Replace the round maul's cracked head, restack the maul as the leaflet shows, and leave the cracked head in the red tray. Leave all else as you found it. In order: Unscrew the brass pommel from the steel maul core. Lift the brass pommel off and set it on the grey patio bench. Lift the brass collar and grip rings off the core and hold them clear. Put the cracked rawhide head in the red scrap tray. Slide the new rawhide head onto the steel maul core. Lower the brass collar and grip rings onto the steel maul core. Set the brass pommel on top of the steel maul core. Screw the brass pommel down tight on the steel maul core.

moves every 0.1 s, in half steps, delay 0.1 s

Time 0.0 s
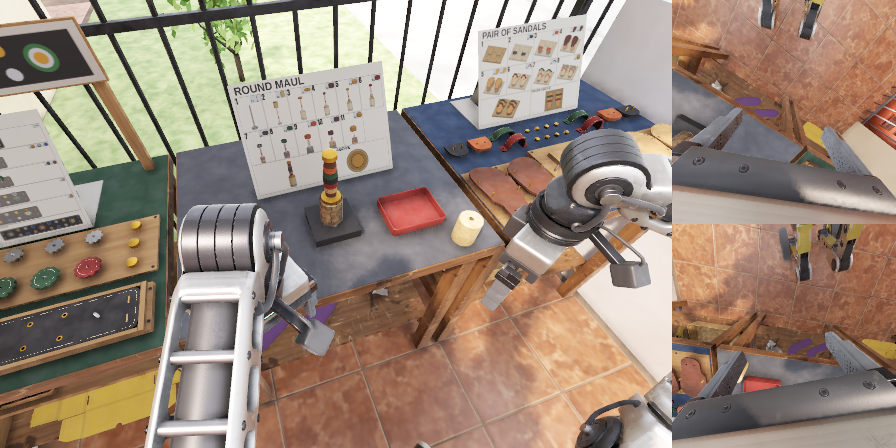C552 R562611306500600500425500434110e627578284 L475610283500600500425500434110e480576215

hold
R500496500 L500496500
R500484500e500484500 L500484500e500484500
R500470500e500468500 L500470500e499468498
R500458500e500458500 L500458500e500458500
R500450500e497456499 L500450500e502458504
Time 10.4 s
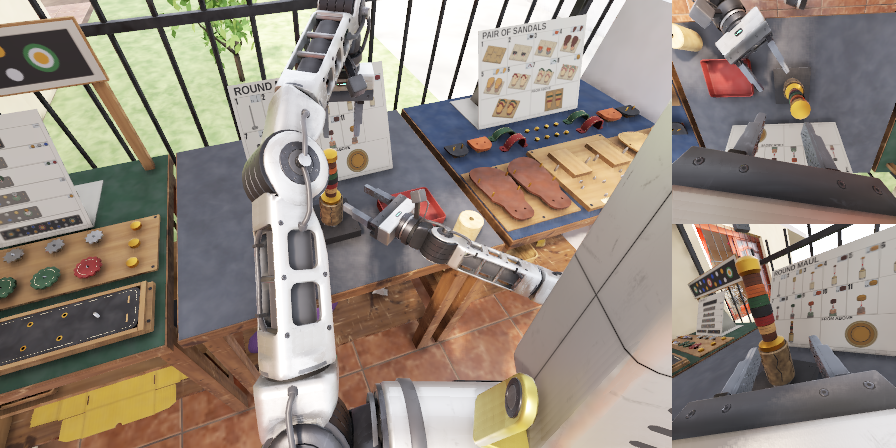C552 R506639377423500564564500577068e614647314 L498600384500600500400500494050e481567317

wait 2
L496508497
L491518496500500500496
L482530492
L475538488
L477540487
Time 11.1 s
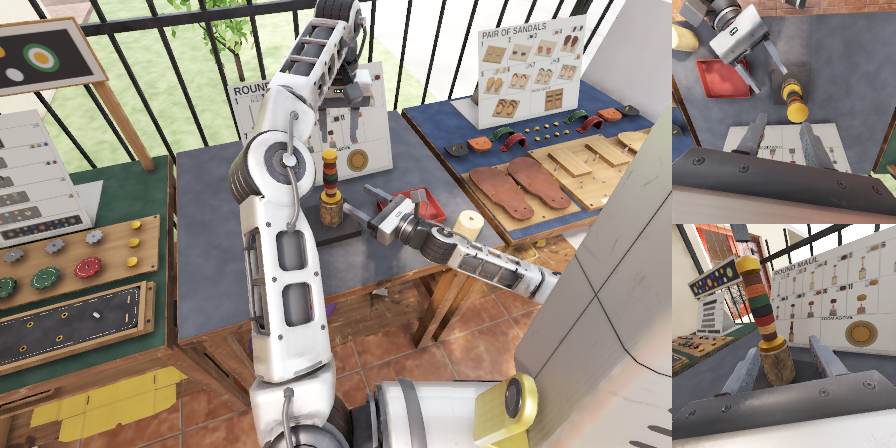C552 R506639377423500564564500577068e614647314 L496604383500600500400500495046e476566316

L483538489
L490530494
L495522498500500500497
hold
L500504500
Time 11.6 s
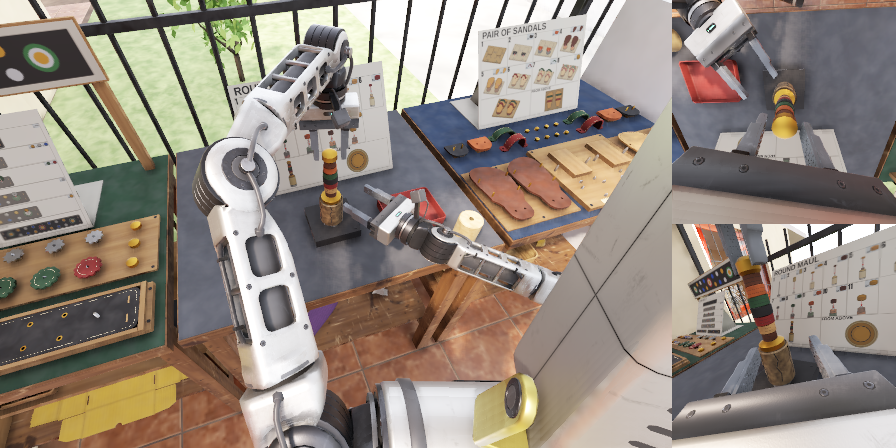C552 R506639377423500564564500577068e614647314 L492613381500600500400500495044e467567314

hold
L500500500500500500460
L500500500500500500460
L500500500500500500490
L502500499500500500490
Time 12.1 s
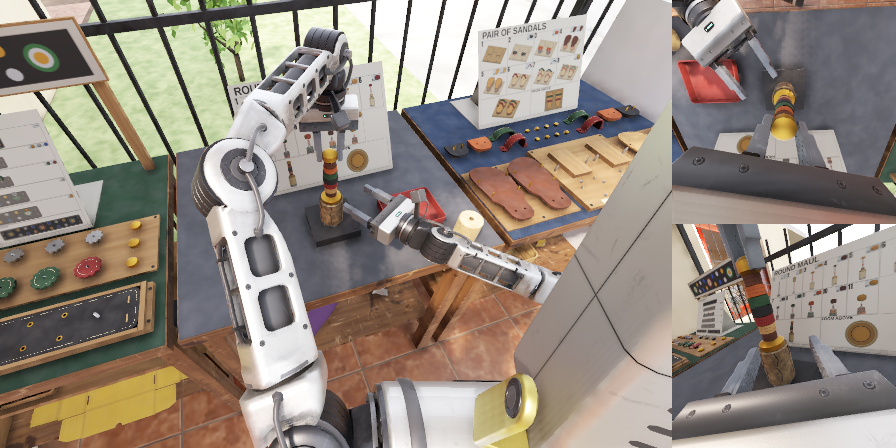C552 R506639377423500564564500577068e614647314 L492613381500600500400500494032e466567314

L500500500500476500490
L501500502500434500500
L501500502500404500500
L500500500500396500500
L500500500500394500500e500500500
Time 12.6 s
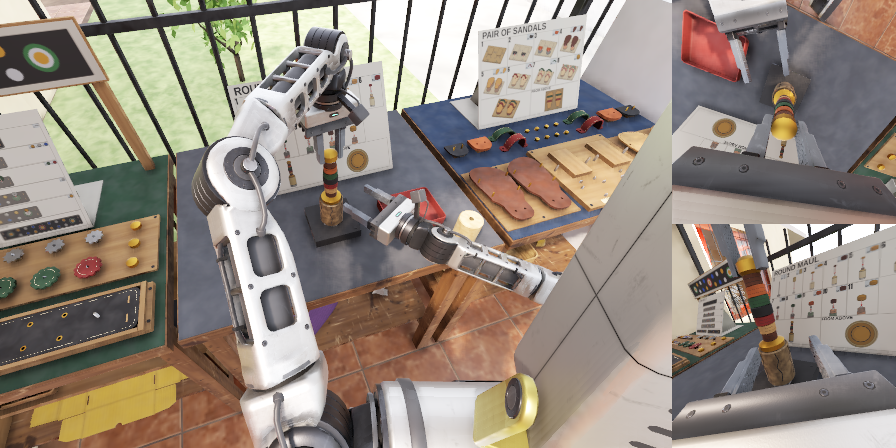C552 R506639377423500564564500577068e614647314 L492613381500600500416500446032e467567314

L500500500500394500500
L500500500500394500500
L502500499500394500500e499504503
L500500500500394500500
L500500500499394498500
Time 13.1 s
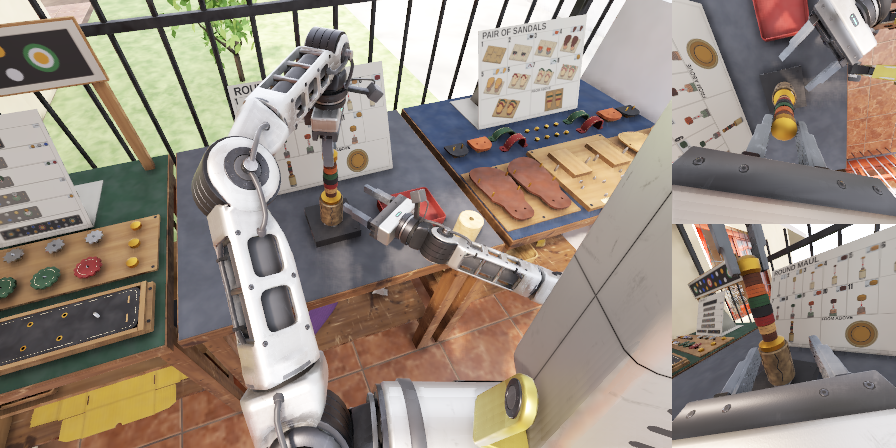C552 R506639377423500564564500577068e614647314 L492613381500600500489500401032e467567314

L500500500500394500500e501500502
L502500499500394500500
L500500500499394498500
L502500499500394500500e501502502
L502500499500394500500
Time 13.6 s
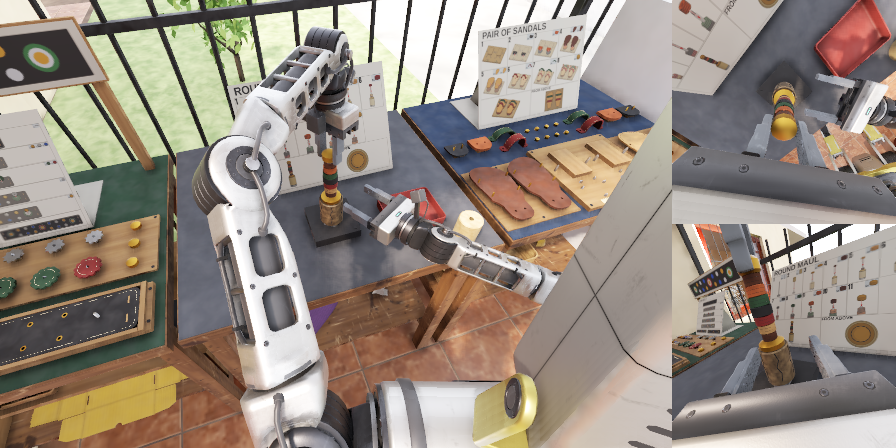C552 R506639377423500564564500577068e614647314 L492613381500600500583500444032e468566313

L500500500499394498500
L501500502499394498500e498502501
L503500501500394500500
L500502500502394499500e494504501
L500502500502394499500
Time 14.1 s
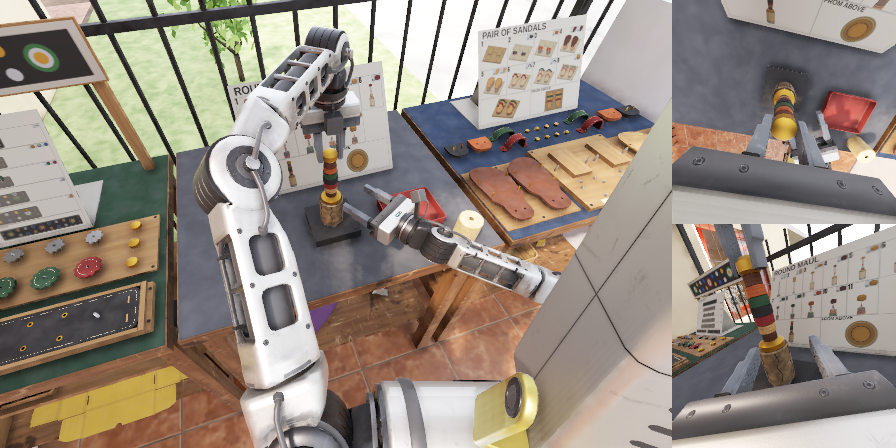C552 R506639377423500564564500577068e614647314 L492613381499600500593501538032e468566314

L500502500500394500500
L501502502500394500500e500502500
L501502502502394499500
L500502500502392499500e494502501
L501502502500392500500
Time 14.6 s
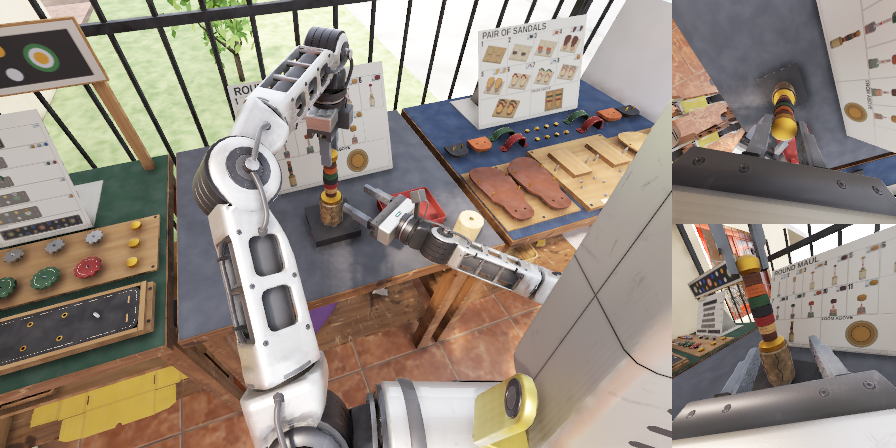C552 R506639377423500564564500577068e614647314 L492613381500600500519500598032e468567314

L501502502500394500500
L500502500500394500500
L500502500500394500500
L500502500500418500500
L501502502500460500500
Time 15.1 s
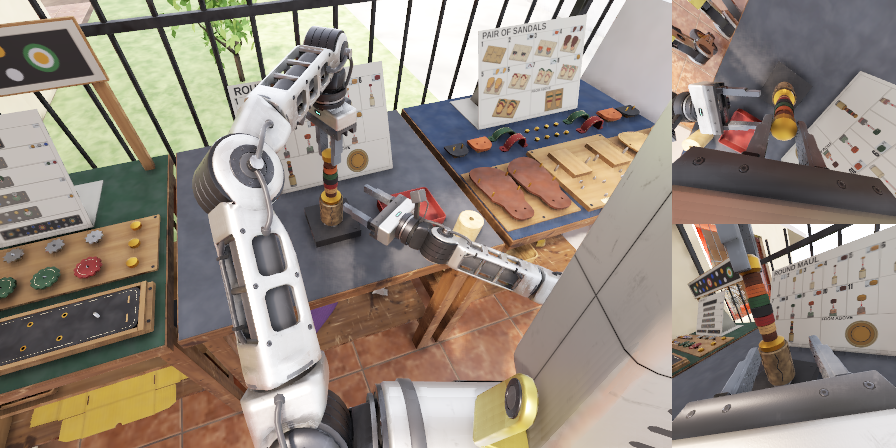C552 R506639377423500564564500577068e614647314 L492613381500600500430500571032e468565313

hold
hold
L500502500
hold
L500502500500500500500
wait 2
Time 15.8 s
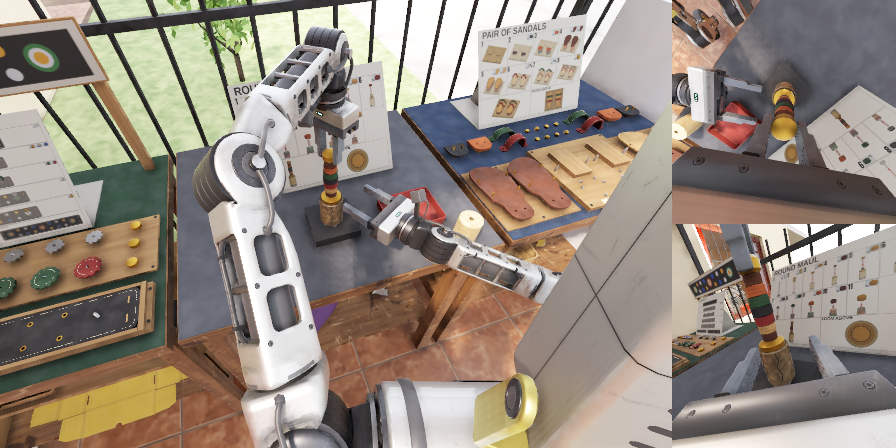C552 R506639377423500564564500577068e614647314 L492613381500600500423500564032e469565313

L500502500500508500512
L500502500500520500500
L500500500500554500500
L500500500500590500500
L498500501500606500500
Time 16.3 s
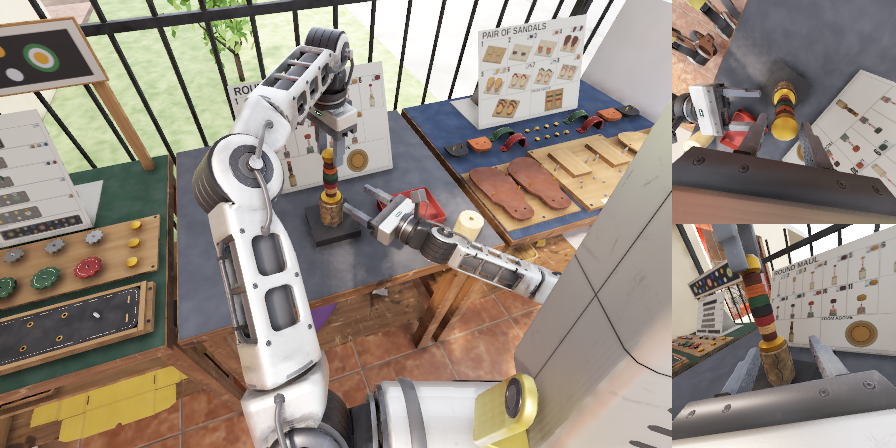C552 R506639377423500564564500577068e614647314 L492613381500600500444500583044e468565313

L498500501500610500500
L500500500500610500500
L500500500500608500500
L500500500500608500500
L500500500500610500500e496504500
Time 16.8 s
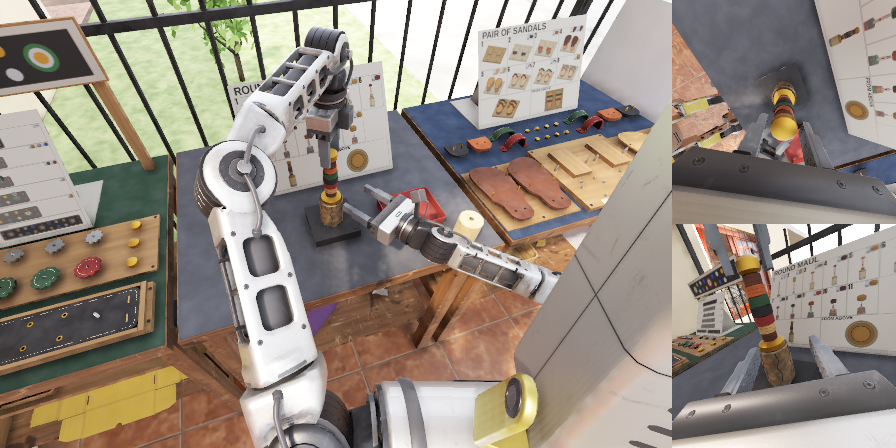C552 R506639377423500564564500577068e614647314 L492613381500600500532500595044e466569315

L500500500500610500500
L500500500502608499500
L500500500500608500500
L500500500500610500500
L501500502500610500500
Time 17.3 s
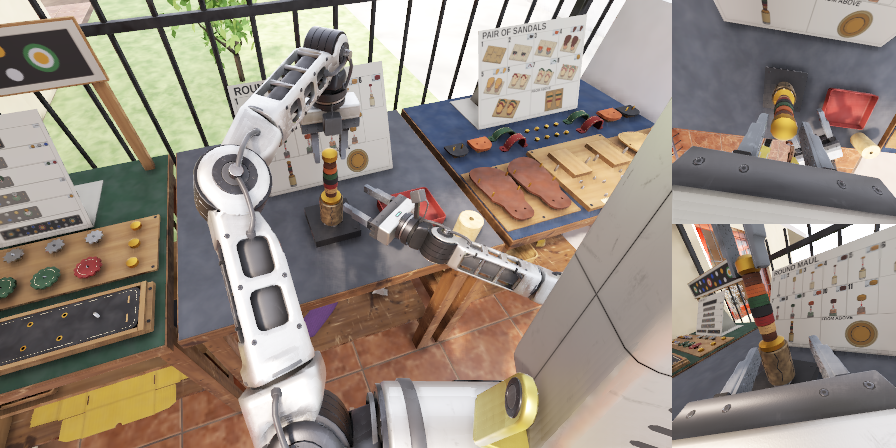C552 R506639377423500564564500577068e614647314 L492613381500600500599500513044e465571315

L500500500500608500500
L500500500500608500500
L500502500500610500500e498504501
L500500500500610500500
L500498500500610500500
